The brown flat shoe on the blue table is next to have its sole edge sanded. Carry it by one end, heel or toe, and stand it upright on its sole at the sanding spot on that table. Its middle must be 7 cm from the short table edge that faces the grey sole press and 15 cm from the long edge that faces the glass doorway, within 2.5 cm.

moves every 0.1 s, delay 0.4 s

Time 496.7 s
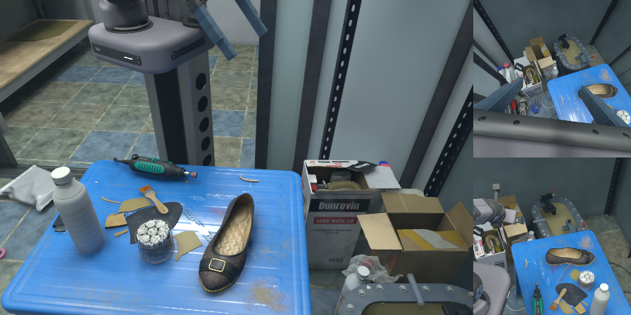C538 R505569438558576471447508415128e413475499

hold
R500502498500501500500
R500505496501503500500
R500511491503507499500
R501518486504511499500
R500525481504514500500
R500528478504516500500
R499530477504518500500
R498532476503519501500
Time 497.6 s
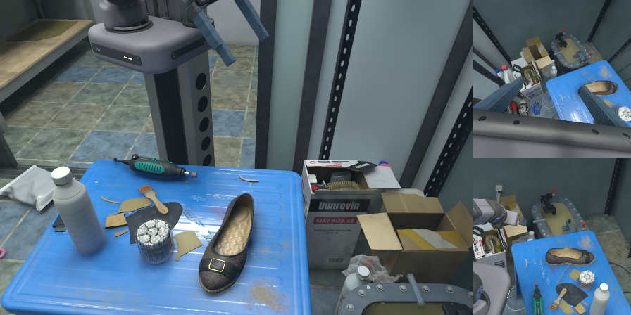C538 R505574435556577468440511421128e418474496

R498533476501518502500
R499533476500518502500
R498533476499518503500
R498533476498518504500
R497533477496518504500
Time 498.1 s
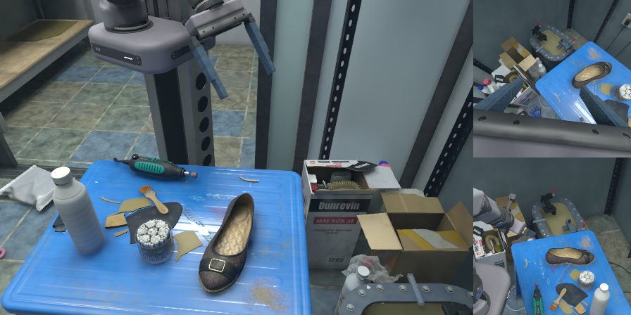C538 R505590422542580457418514445128e435475482

R497532478495517504500
R497531478494516504500
R497531478493516504500
R497531479493516504500
R497530480492516503500
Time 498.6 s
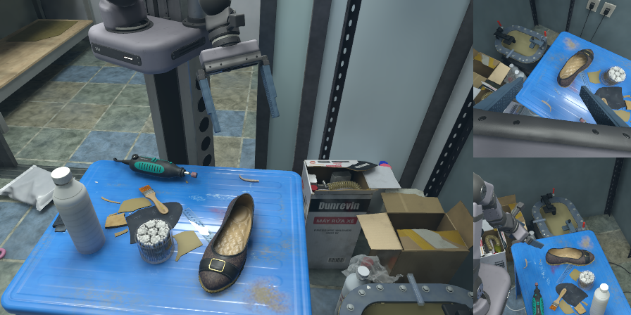C538 R503608409520579443403507475128e457485469

R497529482491516503500
R497528483491516502500
R497525484492515501500
R498522486492513500500
R498517490493510500500
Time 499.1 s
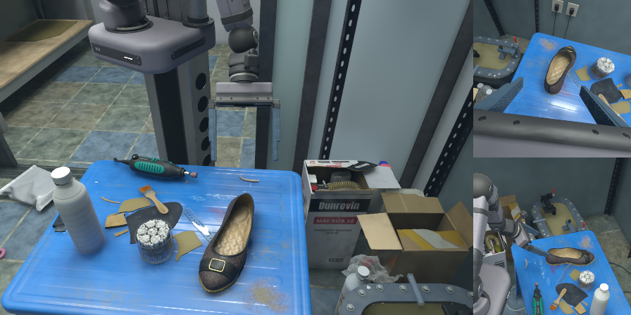C538 R501625398495571430400499505128e477505462

R498512494496507500500
R499506497498504500500
hold
hold
hold
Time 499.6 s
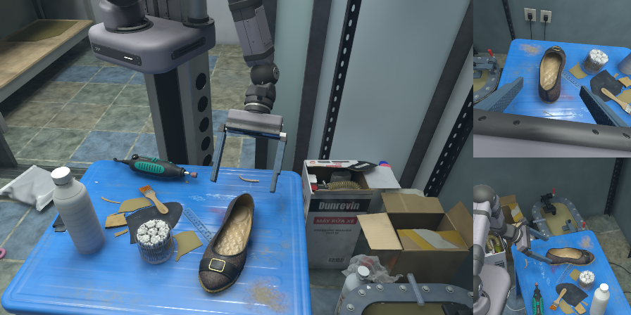C538 R500636392478562424404499528128e486523460

hold
R500505496500500500495
R499511492500500500490
R498520487
R497525484500500500496
R497524484
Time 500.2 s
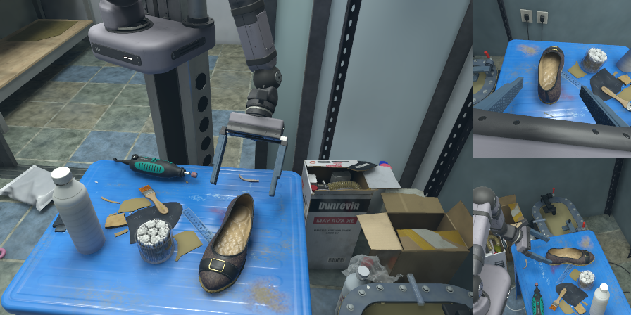C538 R500636392477561424404500529128e487525459

R497519485500500499495
R498513488
R498509491
hold
R500501499
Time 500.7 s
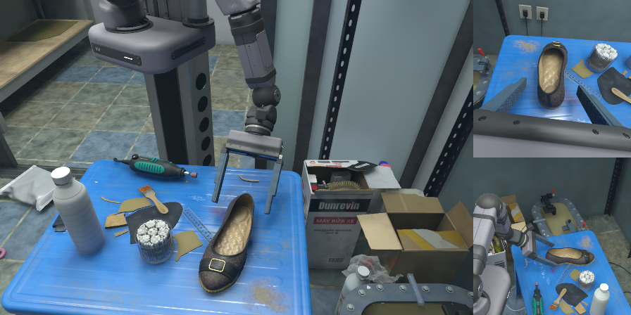C538 R499648383477561424404500529109e487536453

R500500500
R500500500500500500460
R500500500500500500460
R500500500500500500460
R500500500500500500471
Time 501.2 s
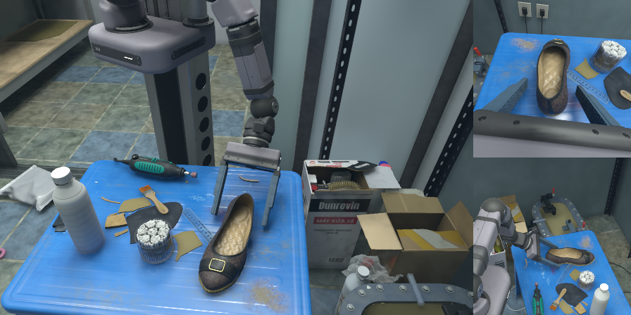C538 R498650381477561424404500529109e486538452

hold
hold
hold
hold
hold
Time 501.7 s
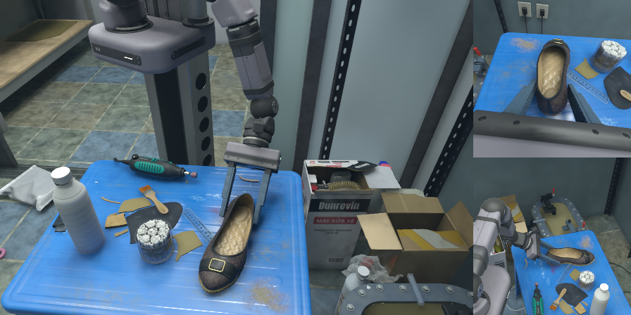C538 R498651381477561424404500529064e486538452

R500495500
R501488501500499500500
R504478504499498500500
R508471509499497501500
R515471518500495501500
R521476526500493500500
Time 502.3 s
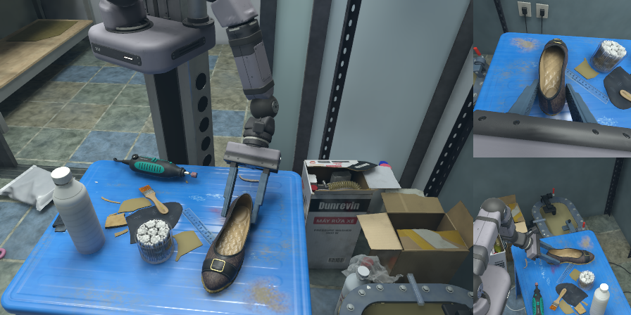C538 R498649381477562425404500529059e486536452

R526486531499492500500
R529495533499491500500
R529502534500490500500
R528508533500491500500
R523516528500493500500
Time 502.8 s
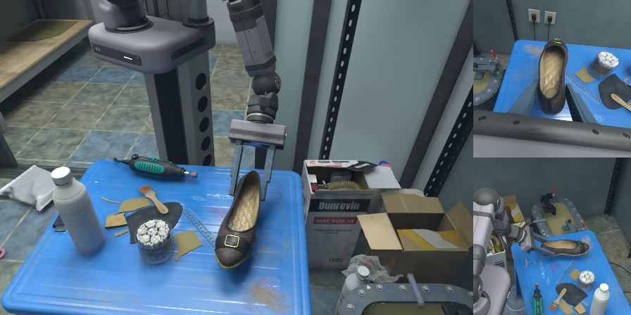C538 R506636390484561423402500520059e487524461

R518522522500495500500
R511520513500496500500
R505514506
R501507502
hold
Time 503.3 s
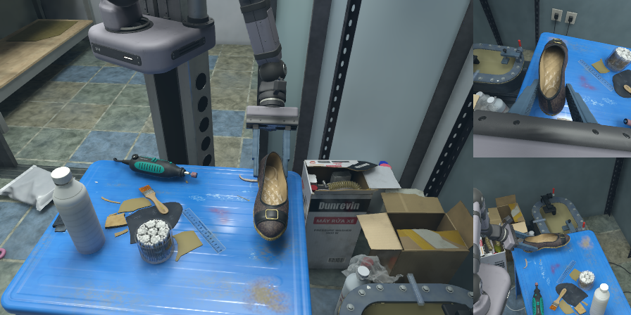C538 R520641407496561421400500505059e493529471

R500500500
hold
hold
R500502500
R500504500
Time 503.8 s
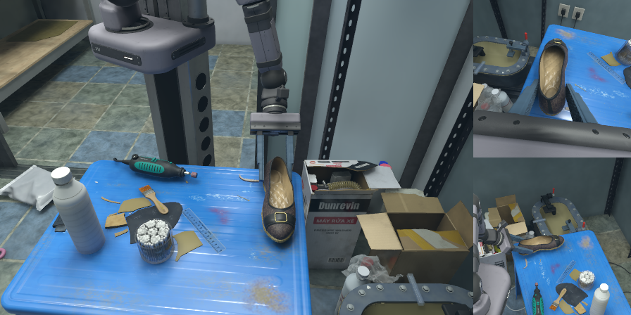C538 R522646410498562421400500502059e494532472

R500507500
R500508500
R500508500
R500506500
hold
hold
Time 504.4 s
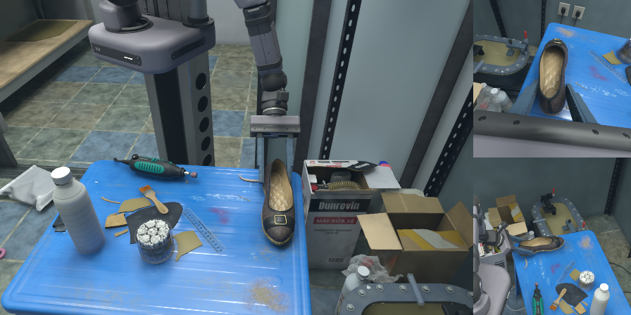C538 R522649410498561421400500502059e494535472

R500501500500500500524
hold
hold
hold
R500499500500500500526
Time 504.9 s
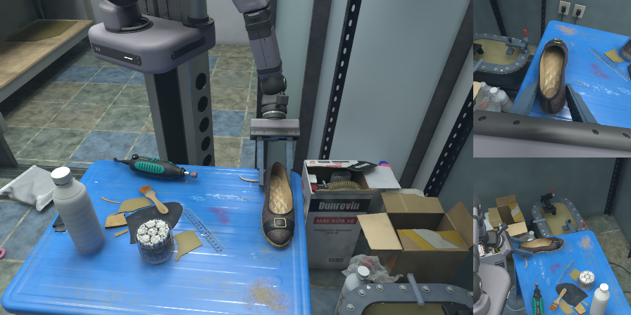C538 R522651410498561421400500502061e495537472

R500495500
R500489500500500500519
R500479500
R500471500
R500463500
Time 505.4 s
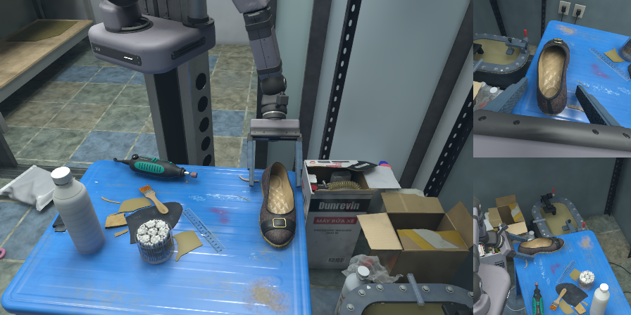C538 R522650410498561421400500502109e495536472

R500458500
R500460500
R500467500
R500477499
R500485499
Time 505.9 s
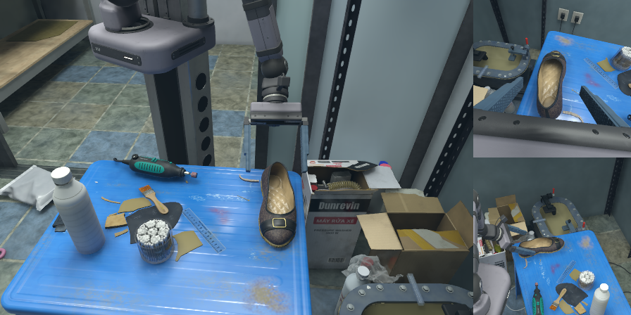C538 R522633410499562421400500502128e491521473

R500493500
R499498500
hold
R500500500
hold
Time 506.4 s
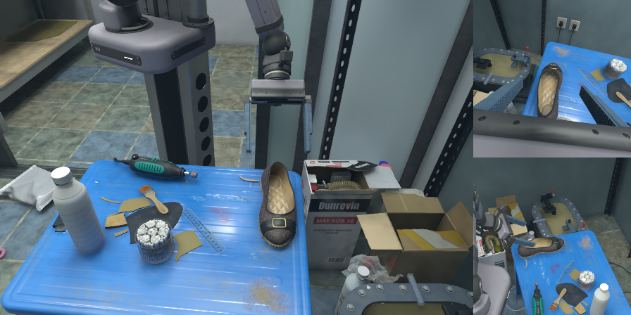C538 R522622410498562421400500502128e486512474

hold
hold
hold
hold
hold
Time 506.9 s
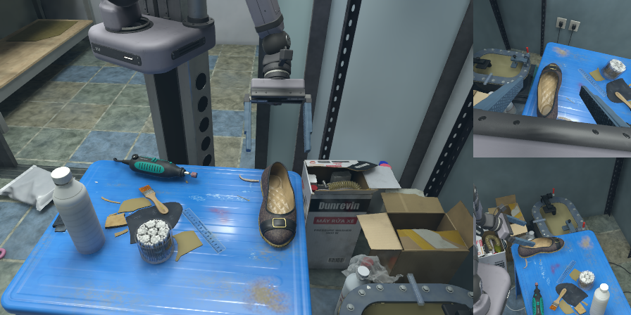C538 R522622410498561421400500502128e486512474

hold
hold
hold
hold
hold
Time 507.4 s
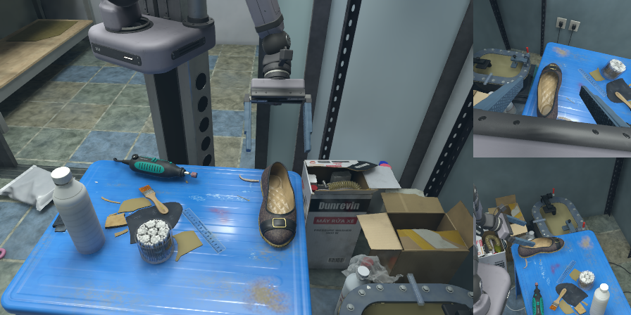C538 R522622410498561421400500502128e487512474

done
